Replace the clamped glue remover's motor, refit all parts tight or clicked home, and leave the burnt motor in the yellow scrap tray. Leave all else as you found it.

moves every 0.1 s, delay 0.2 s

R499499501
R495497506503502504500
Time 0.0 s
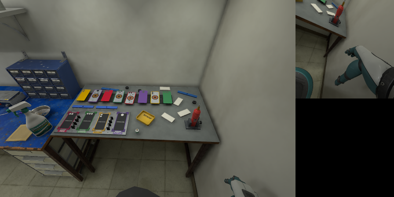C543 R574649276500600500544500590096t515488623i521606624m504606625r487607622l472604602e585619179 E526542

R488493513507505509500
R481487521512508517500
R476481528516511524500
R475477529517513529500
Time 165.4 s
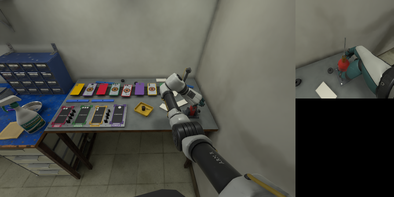C544 R574640391536584540574500432047t515516625i524577626m506578625r490540563l478539558e536605310 E487542

R496494494500498500500t500493500i500507500m500507500r500500502
R492488488500495500500t500494500m500506500
R487481480500493499500
R484476474500491499500
R483474469501489500500
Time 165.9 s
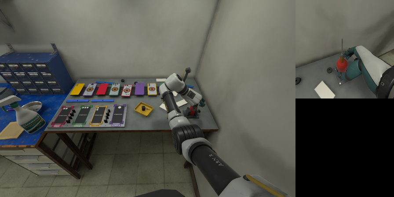C544 R573639390535584541575500434056t515511625i524583626m507583625r490540566l478539559e535608307 E487542

R485473467500489500500
R489477470500491500500
R491482477500493500500
R494489485500495499500
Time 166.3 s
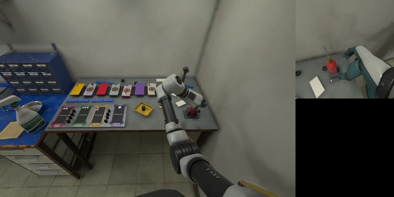C544 R566628378529584546585500447059t515510625i524584626m507584625r490540566l478539559e534620296 E487542

R497493492
hold
R499498498500500500500
hold
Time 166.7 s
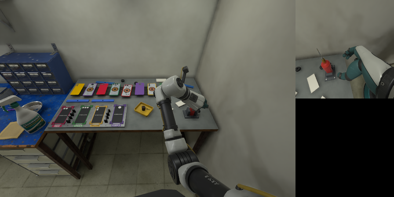C544 R564623371525584548589500454059t515510625i524584626m507584625r490540566l478539559e532623291 E487542

hold
hold
hold
hold
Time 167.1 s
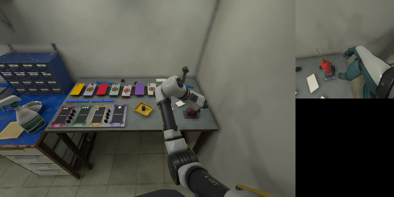C544 R564623371525584548589500454059t515510625i524584626m507584625r490540566l478539559e532624291 E487542

hold
hold
hold
hold
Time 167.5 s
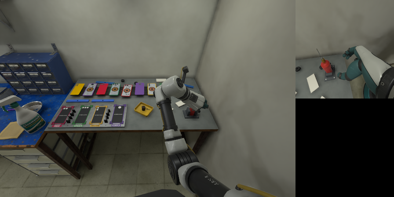C544 R564623371525584548589500454059t515510625i524584626m507584625r490540566l478539559e532624291 E487542

hold
hold
hold
hold
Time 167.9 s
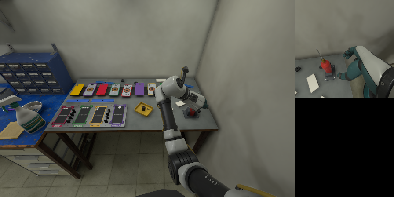C544 R564623371525584548589500454059t515510625i524584626m507584625r490540566l478539559e532624291 E487542

done
